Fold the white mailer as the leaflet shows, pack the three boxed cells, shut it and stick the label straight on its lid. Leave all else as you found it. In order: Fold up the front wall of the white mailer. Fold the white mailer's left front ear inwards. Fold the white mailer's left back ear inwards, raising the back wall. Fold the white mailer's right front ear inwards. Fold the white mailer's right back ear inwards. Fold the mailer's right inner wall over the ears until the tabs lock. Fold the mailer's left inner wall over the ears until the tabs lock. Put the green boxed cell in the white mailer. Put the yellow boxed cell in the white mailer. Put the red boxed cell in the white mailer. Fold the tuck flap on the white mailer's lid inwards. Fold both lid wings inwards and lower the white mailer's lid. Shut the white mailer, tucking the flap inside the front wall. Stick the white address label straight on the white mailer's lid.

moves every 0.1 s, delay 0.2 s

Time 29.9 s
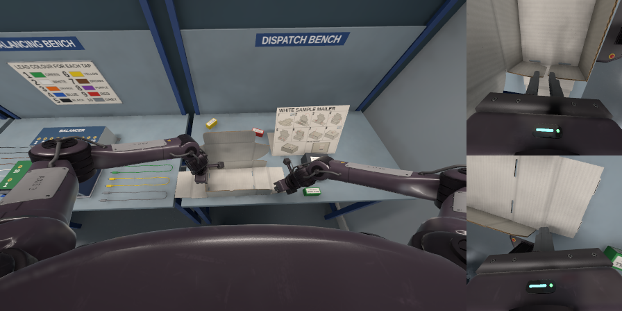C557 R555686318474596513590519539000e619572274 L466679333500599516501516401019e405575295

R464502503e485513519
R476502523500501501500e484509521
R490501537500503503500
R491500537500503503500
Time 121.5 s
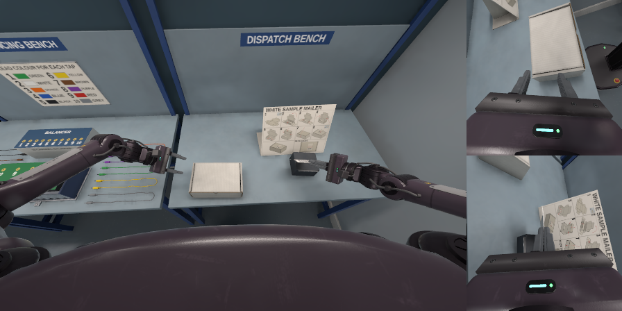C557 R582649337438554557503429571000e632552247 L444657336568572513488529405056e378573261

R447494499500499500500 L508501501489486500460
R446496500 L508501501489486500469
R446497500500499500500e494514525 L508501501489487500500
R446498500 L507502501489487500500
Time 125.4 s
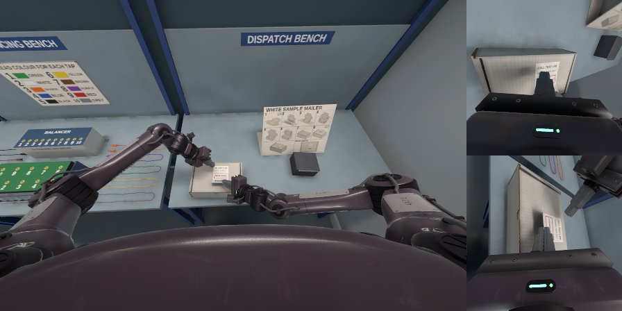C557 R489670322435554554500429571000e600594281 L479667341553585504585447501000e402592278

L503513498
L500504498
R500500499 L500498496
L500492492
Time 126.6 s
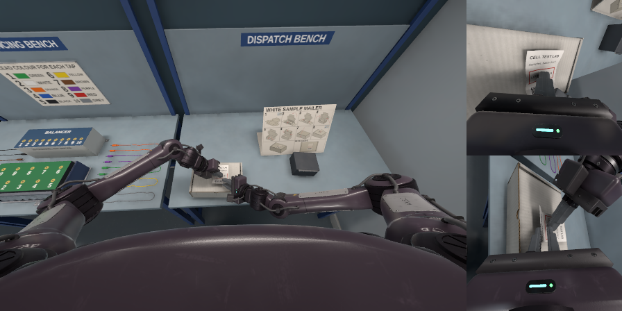C557 R489670323436554554500430571014e600594282 L486674332554584504584446501000e402596274

R514488487
R519484484500500500536
R526479479
R530475475 L499504498
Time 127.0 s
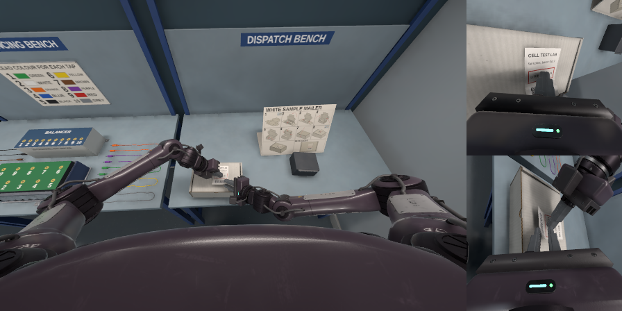C557 R493667319435554554500430571014e604591280 L486674332554584504584446501000e402596274

R528476476 L499498496
R522481481 L499491492
R511489488 L500491480
L499497470
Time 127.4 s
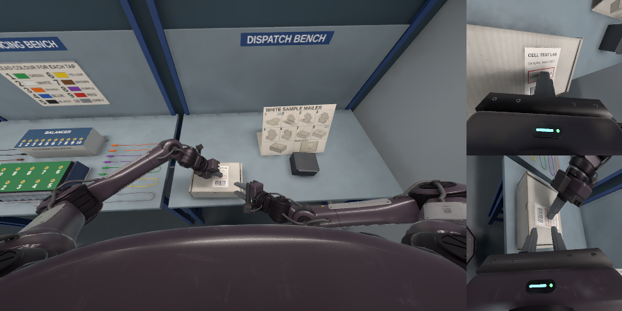C557 R504657309435554554500430571035e616582271 L485674331553585504585447501000e401596274

L499508475
L499514488
L500510497
R501500501
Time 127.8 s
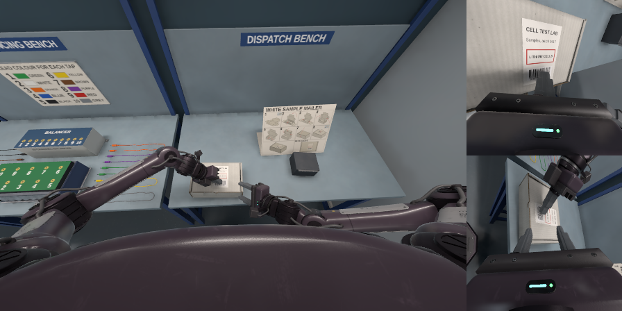C557 R507654307435554554500430571050e619580268 L486674322553585504585447501000e397597268

hold
hold
hold
hold
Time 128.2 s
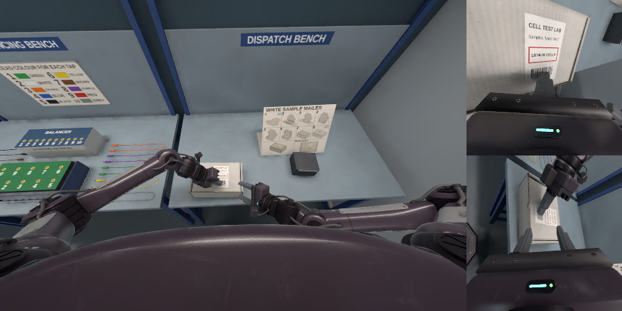C557 R508654307435554554500430571050e619580269 L486675322553584504584446501000e398597268

hold
R501500499
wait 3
R506495497 L495488498500500501540
R513489494 L488470498500500501540
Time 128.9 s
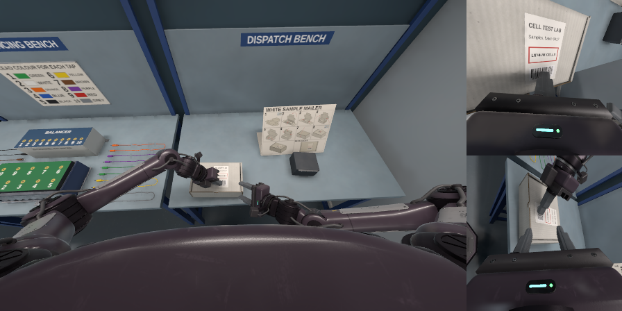C557 R508654307435554554500430571050e619580269 L486675322553584504584446501000e398597268

R519483491 L477459499500500500540
R521481488 L467459497500500500540
R520482488 L463461496500500500540e474471491
R517484491 L464463497500500500532
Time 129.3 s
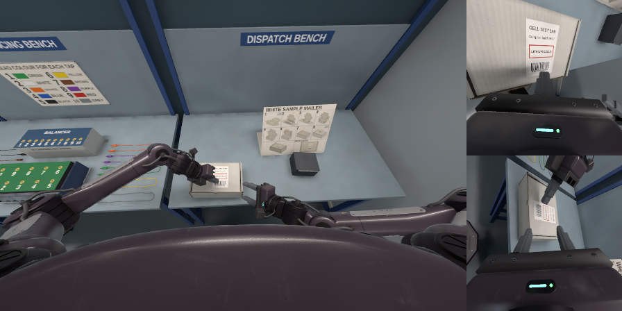C557 R513650304435554554500430571050e623574263 L480664321553585504585447501003e392592265

R514488494 L468467499
R511491496 L476475499
R506495498 L487486499
R502498499
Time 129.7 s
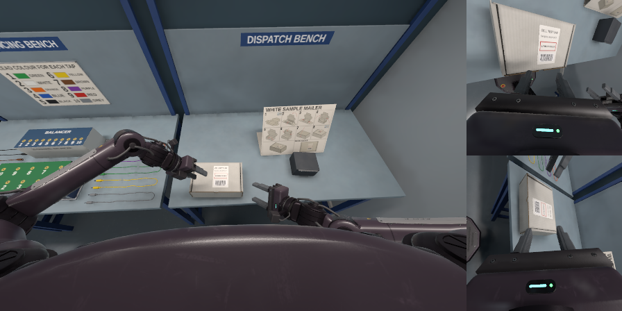C557 R521643301435554554500430571050e629564256 L465648320552585505585447501050e381580261

hold
hold
hold
hold
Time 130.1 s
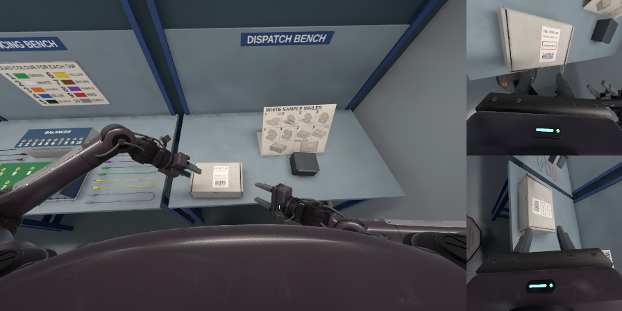C557 R522642301435554554500430571050e630562254 L461645320553585504585447501050e380577259

R500500498 L500500499
R500500498
hold
hold
hold
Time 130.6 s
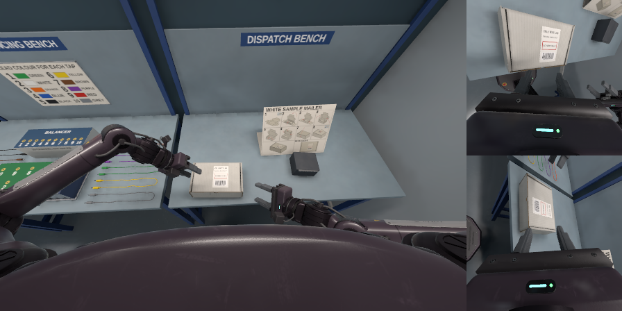C557 R523642301435554554500430571050e630562254 L461645320553585504585447501050e380577259

hold
hold
hold
hold
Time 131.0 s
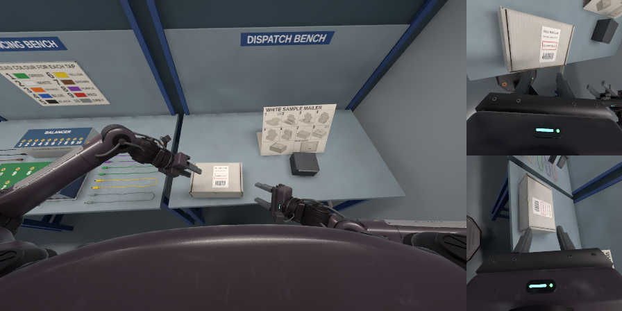C557 R523642301435554554500430571050e630562254 L461645320553585504585447501050e380577259

hold
hold
hold
hold
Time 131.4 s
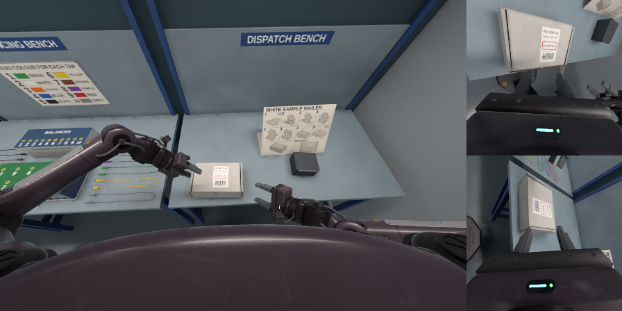C557 R523642301435554554500430571050e630562254 L461645320553585504585447501050e380577259

done
